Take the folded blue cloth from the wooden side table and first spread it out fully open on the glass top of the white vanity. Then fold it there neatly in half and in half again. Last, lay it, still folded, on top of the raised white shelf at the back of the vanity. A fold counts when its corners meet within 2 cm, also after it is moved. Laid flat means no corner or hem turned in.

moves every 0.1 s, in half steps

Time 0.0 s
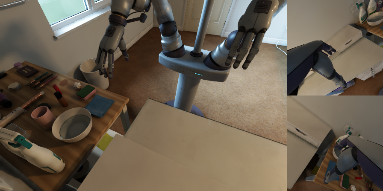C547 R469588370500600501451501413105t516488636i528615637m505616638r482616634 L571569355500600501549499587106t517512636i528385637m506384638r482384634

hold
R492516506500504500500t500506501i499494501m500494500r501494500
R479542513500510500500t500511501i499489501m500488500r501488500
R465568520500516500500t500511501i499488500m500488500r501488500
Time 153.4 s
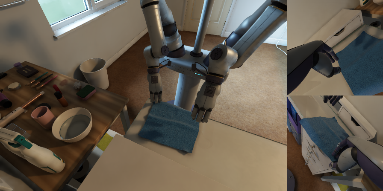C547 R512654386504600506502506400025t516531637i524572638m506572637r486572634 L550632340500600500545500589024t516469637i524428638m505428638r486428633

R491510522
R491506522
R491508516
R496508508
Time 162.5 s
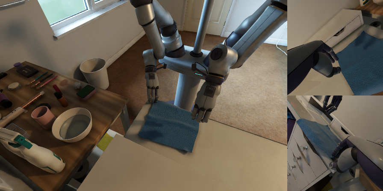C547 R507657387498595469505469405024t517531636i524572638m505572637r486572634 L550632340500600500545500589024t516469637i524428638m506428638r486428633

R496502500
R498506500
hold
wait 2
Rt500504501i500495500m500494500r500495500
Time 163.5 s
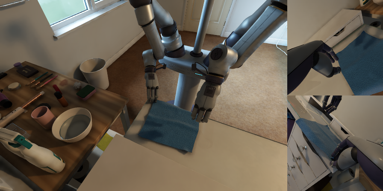C547 R507657387498595469505469405013t517537637i524567639m506565638r487566634 L550632340500600500545500589024t516469637i524428638m505428638r486428633

R500504502t500503499i500496499m500494499r500495500
Rt500500499i500498499m500494499r500495500
Rm500495500r500495500
Rm500495500r500495500
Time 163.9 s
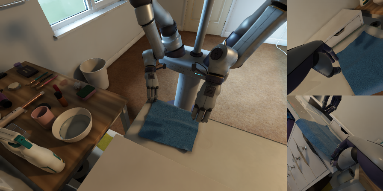C547 R507657387498595468505469405008t517537637i524564638m506561638r488559634 L550632340500600500545500589024t516469637i524428638m505428638r486428633

Rm500494499r500495500
Rm500493499r500495500
Rm500493499
Rm500493499
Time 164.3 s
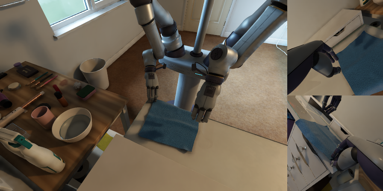C547 R507656387498595468505468405007t517537637i524564638m505558640r488553634 L550632340500600500545500589024t516469637i524428638m506428638r486428633

Rt500507499i500496499m500496498r500502500
hold
Rt500507498i500496499m500496497r500503500
R500508502t500507498i500497499m500495498r500499500
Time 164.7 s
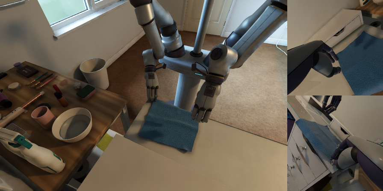C547 R507657387498595468505469405000t517542636i523559637m505557638r488555634 L550632340500600500545500589024t516469637i524428638m505428638r486428633

R500506502t500507498i500497499m500495498
Rt500507498m500495498
R500504500t500507497i500497499
Rt500508497
Rt500509497i500496499m500496499
Rt500510497
Rt500511496i500495498
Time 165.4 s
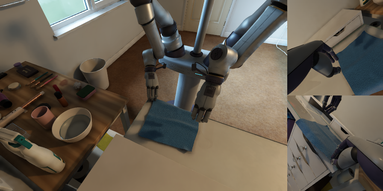C547 R507657387498595469505469405000t518543635i523558637m506554637r488553634 L550632340500600500545500589024t516469637i524428638m506428638r486428633

R500498498t501512496i500494498m500496499
R502492498t501514495m500496498
R502480492504500500500t501514495i499493497m500496498r500499500
R505472484514498499500t501515495i499492497
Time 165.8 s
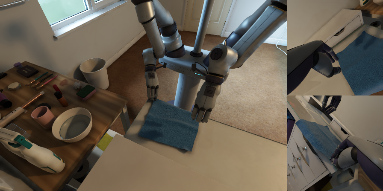C547 R507655387498596470505471405000t518545635i523558637m505552636r488553634 L550632340500600500545500589024t516469637i524428638m505428638r486428633

R507474484516498497500t501515494
R504486492i499491496m500496498
Rt501516494i499490496
Rm500495498
Rt501516493i499489496
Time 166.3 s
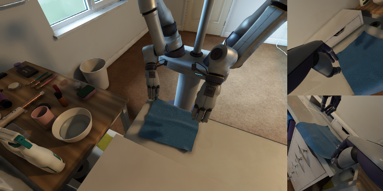C547 R508651385499597477505477403000t518546635i523559637m505552637r488552634 L550632340500600500545500589024t516469637i524428638m505428638r486428633

R502490494502500500500t501517492i499488495 L510496493
R507472482508500498500t502518492m500494497 L531492482
R512458469512500499500t502519492i499487495 L552486471
R514454459512500499500t502520491 L566482463
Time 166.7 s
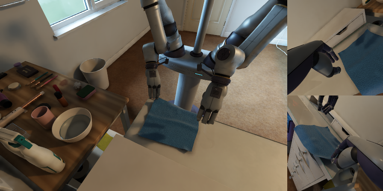C547 R509646382500598482505482402000t518546635i523558637m506551637r488552634 L556631336500600500545500589024t516469637i524428638m505428638r486428633

R519460451512500499500t502522490i499485494m500494496 L568482459
R521478445512500501500t502524489i499484493m500493496 L556486467
R523492445510500501500 L537490478
R520504455506500498500
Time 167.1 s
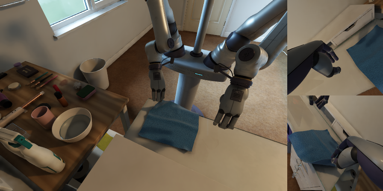C547 R514641370500600491505491401000t517547635i523558638m506550637r488552634 L568627329499600500545500589024t516469637i524428638m506428638r486428633

R516512463504500500500t503524489m500493496
R516520465504500500500
R516526463
R514530465
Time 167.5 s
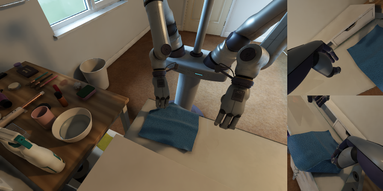C547 R518645362500600493505493400000t518547635i523558638m505550636r488552634 L569627329500600500545500589024t516469637i524428638m505428638r486428633

R512530471
R505520480
R502508492
hold
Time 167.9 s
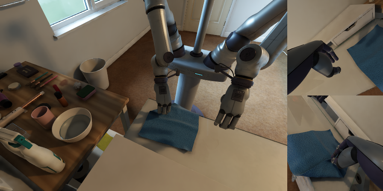C547 R519650358500600494505494400000t518547635i523558638m505550636r488552634 L569627329500600500545500589024t516469637i524428638m505428638r486428633

hold
hold
R494512500496500502500
R500518492490500501500
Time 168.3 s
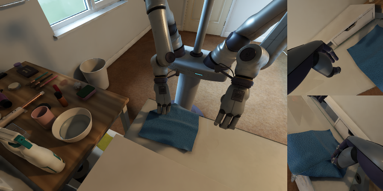C547 R518651358499600493505493400000t518547635i523558638m505550636r488552634 L569627329500600500545500589024t516469637i524428638m505428638r486428633

R511516485488500499500
R511516487488500497500
R506516492490500497500
R504514496492500500500
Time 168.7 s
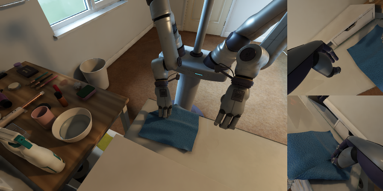C547 R520654355501599485505485401000t518547635i523558638m505550636r488552634 L569627329500600500545500589024t516469637i524428638m506428638r486428633

hold
R500504498
hold
R500496502
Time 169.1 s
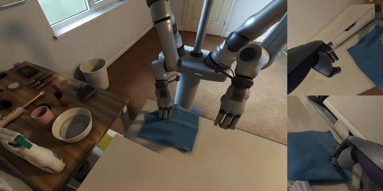C547 R521656355501599483505483402000t518547635i523558638m506550636r488552634 L569627329500600500545500589024t516469637i524428638m506428638r486428633

R495478510502500500500
R491460518506500500500
R486450531
R482448547
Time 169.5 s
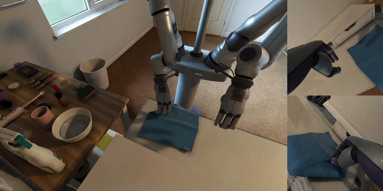C547 R519648359501599485505485401000t518547635i523558638m505550636r488552634 L569627329500600500545500589024t516469637i524428638m506428638r486428633

R473460563
R470476571498502500500
R468498574492504500500
R470518571490506499500
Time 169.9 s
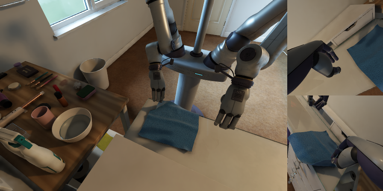C547 R512642374500598482504482402000t518547635i523558638m505550636r488552634 L569627329500600500545500589024t516469637i524428638m506428638r486428633

R475532559490506499500
R480538547490506501500
R484542539490506501500
R488536531492504500500
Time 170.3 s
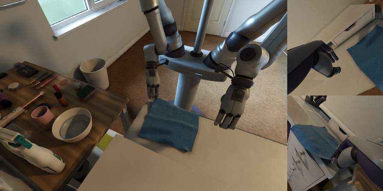C547 R508650385499597474499474403000t518547635i523558638m505550636r488552634 L569627329500600500545500589024t516469637i524428638m505428638r486428633

R493522518
hold
hold
R500500500
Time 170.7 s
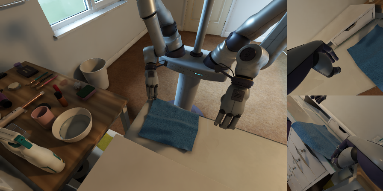C547 R507653387500596473499473404000t518547635i523558638m506550636r488552634 L569627329500600500545500589024t516469637i524428638m505428638r486428633

hold
hold
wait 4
L494502504t500501500i500499500m500499500r500498500
Rt502518492i499488495m500497498r500503500 L488504507t500503500i500497500m500497500r500497500
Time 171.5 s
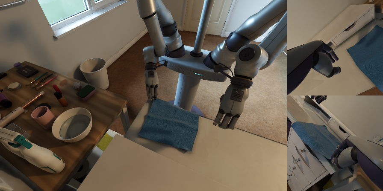C547 R507653387500596473499473404000t518547635i523558638m506550636r488553634 L568628330500600500545500589025t516469637i524428638m506427638r486427633

Rt500501498i500502499m500507501r499511501 L481506511
R500498500t499484501i501508499m500518501r498524502 L479506513
R498482504t499480502i501514500m500518501r499515500 L475506515
R496466506500502500500i501514501m500511500 L471508515
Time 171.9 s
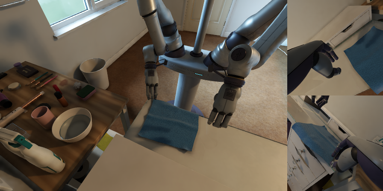C547 R507650387500596473499473404021t516531636i524570637m505568638r486572635 L563629333500600500545500589030t516472637i525426638m506425638r486425633

R498462494506512498500t500493501i501508501m500509500r500503499 L467508518
R503466476514522497500 L469508518
R508464462516530497500 L473508517
R508464458518532497500 L475508515
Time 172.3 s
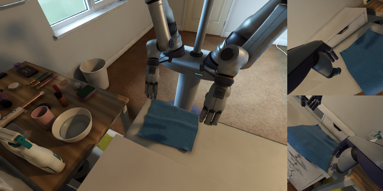C547 R507642382497598482481482403030t517528637i525575638m505575638r486575634 L557631336500600500545500589030t516472637i525426638m506425638r486425633

R510466458518530495500 L479506513
R510468460514528495500 L482504509
R510474464514524495500 L486504507
R510476468514522495500 L486504509
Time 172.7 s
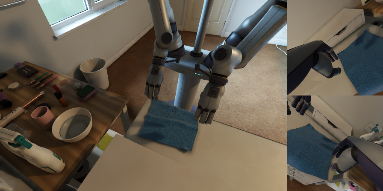C547 R509636374498600494461494408030t517528637i525575638m506575638r486575634 L553632338500600500545500589030t516472637i525426638m506425638r486425633

R507480474512520497500 L488504507
R503490486 L494502504
R500498496502502498500
hold
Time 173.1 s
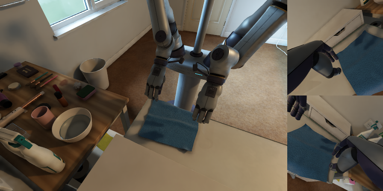C547 R510634371499600498455498411030t517528637i525575638m505575638r486575634 L551632339500600500545500589030t516472637i525426638m506425638r486425633

hold
R489512477500498500500t500498500i500502500m500502500r500503500 L493514488500496500500t500503500i500497500m500497500r500497500
R474524453500496500500t500495500i501506500m500506500r499506500 L485530473498492500500t500506500i501494500m500494500r499494500
R463538432500494500500t500495500 L478546461498488502500
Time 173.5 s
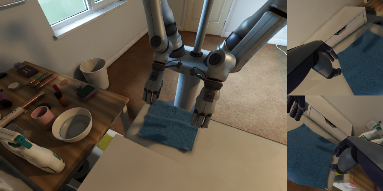C547 R506637365499600499457498410037t516525637i525579638m505579638r486579634 L549637336500600499542500591038t516476637i525421638m506421638r486421633

R458540422500492500500 L474552455498486502500
R454546416500492500500 L472560455500486500500
R456544420498492500500 L476556463498486500500
R465548438498494500500 L483552473
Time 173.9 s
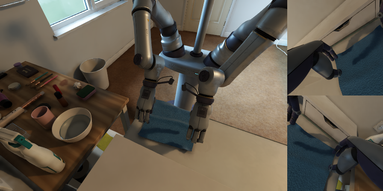C547 R497647347499600499462499407041t516523637i525581638m505581638r486581634 L544649326500600499532501595042t516478637i525420638m505419638r486419633

R478550461 L493544488
R491546480498498500500 L498536496
R496538494 L498528498
R500520500 L500516500500500502500
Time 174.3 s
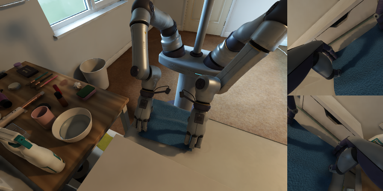C547 R495656344500600498464498407042t516522637i525581638m506581638r486581634 L543656325500600498532502595042t516478637i525420638m506419638r486419633

R500506498 L500506498
R497506488500504500500 L495504482500504500500
R495506476500508500500 L492504464500508500500
R494506468500510500500 L490504451500510500500
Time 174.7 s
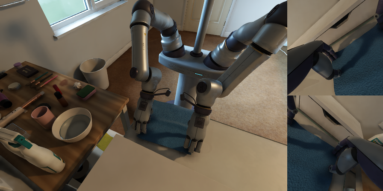C547 R495656340500600499460499408043t516521637i525581638m506581638r486581634 L542657320499600499535501594043t516478637i525420638m505419638r486419633

R494506468500512500500t501501500 L488502451500510500500t501499500
R494506470500510502500 L488502453498510500500
R495502474498508502500 L490498457498508500500
R499480488 L497476480
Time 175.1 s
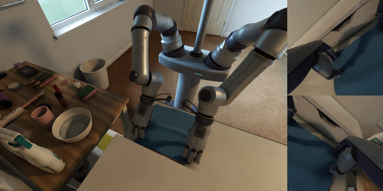C547 R493656334499600499454499411042t516522637i525581638m505581638r486581634 L540656311500600499541501591042t517478637i525420638m505419638r486419633

R508454508t501501500 L506452506
R522438539 L520438541
R535440568 L533440566
R542438582 L540440580500502500500
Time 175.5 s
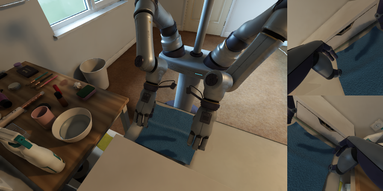C547 R499643344499600498454497411042t517522637i525581638m505581638r486581634 L545643321499600498541502591042t517477637i525420638m506419638r486419633

R542444580 L540446580
R537452570 L536452572
R527464555 L527464553
R516482533 L516480531
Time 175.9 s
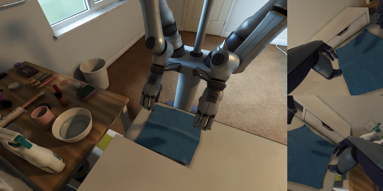C547 R505634358499600497454497411042t517522637i525581638m506581638r486581634 L552634334499600498542502591042t517477637i525420638m505419638r486419633

R505496510
hold
hold
R495520486 L493522490500498500500
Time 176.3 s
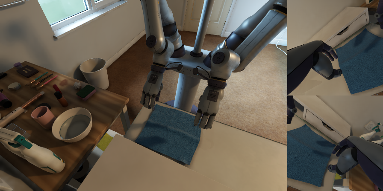C547 R506634358499600498454498411042t517522637i525581638m505581638r486581634 L552634335499600498542502591042t517477637i525420638m505419638r486419633

R487542471502496500500 L487544479500496500500
R482562463500494500500 L483564473500494500500
R482570461498494500500 L483570473500492500500
R486570469500496500500 L487568477
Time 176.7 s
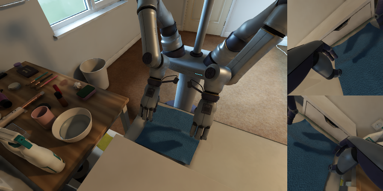C547 R502648350499600499457499410042t517522637i525581638m505581638r486581634 L548648329500600499538501593042t517477637i525420638m505419638r486419633

R493556484 L493554490
R498544492 L496544496
R498534498 L498534498
R500520500 L500520500
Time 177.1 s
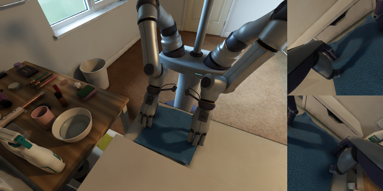C547 R502656349499600499458498409042t517522637i525581638m506581638r486581634 L548656328500600498537502593042t517478637i525420638m505419638r486419633

R500508502500500500500
L500506500
Rt500500501
Rt500502500i500497500m500497500r500496500 Lt500498500i500502500m500503500r500502500
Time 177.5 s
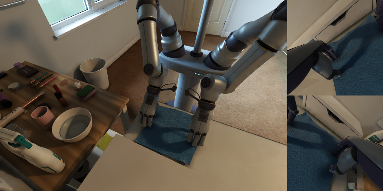C547 R502656349500600499458499409041t517523637i525580638m505581638r486581634 L548657328500600499537501593042t517478636i525420638m506419638r486419633

R498506500t500504500i500495500m500495500r501494500 Lt500496500i500504500m500505500r500504500
Rt500505500m500495500r501494500 L500504502i500504500r500504500
R498504500i500495500m500495500r501494500 Li500504500m500505500r500504500
Rt500504500i500495500m500495500r501494500 L500504500t500496500i500504500m500505500r500504500
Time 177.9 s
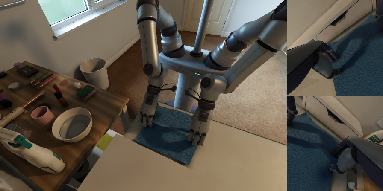C547 R502656349500600499457499409031t517527637i525574638m505574638r486573634 L548657328500600499537501593034t517475636i525425638m505425638r486424633

Rt500504500i500495500m500495500r501494499 Li500504500m500505500r500504500
Rt500504500i500495500m500495500r501494499 Lt500496500i500504500m500505500r500504500
Rt500504500i500495500m500495500r501494500 Lt500496500i500504500m500505500r500504500
Rt500504500i500495500m500495500 Lt500496500i500504500m500505500r500504500
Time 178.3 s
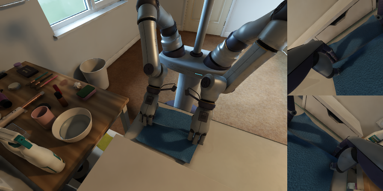C547 R501656349499600499458499409020t517531637i524568638m505568638r487565634 L548657328500600499537501593025t516472637i524430638m505432638r486429633

Rt500504500i500495500m500495500r500495500 Lt500496500i500504500m500505500r500504500
Rt500504500i500495500m500495500r500495500 Lt500495500i500504500m500505500r500504500
Rt500504500i500495500m500495500r500495500 Lt500495500i500504500m500505500r500504500
Rt500505500i500495500m500495500r500495500 Lt500495500i500505500m500505500r500504500
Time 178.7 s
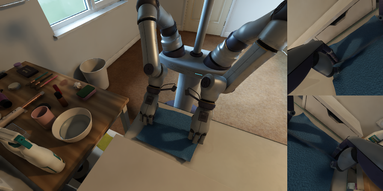C547 R501656349499600499458498409009t517536637i523561638m506561638r488559634 L548656328500600499537501593015t516468637i524435638m505438638r487434633

Rt500505500i500495500m500495500r500495500 Lt500495500i500505500m500505500r500504500
Rt500505500i499495500m500495500r500495500 Lt500494500i500505500m500505500r500504500
Rt500505500i499494499m500495500r500496500 Lt500494500i500505500m500505500r500504500
Rt500506500i499494499m500495500 Lt500494500i500505500m500505500r500504500
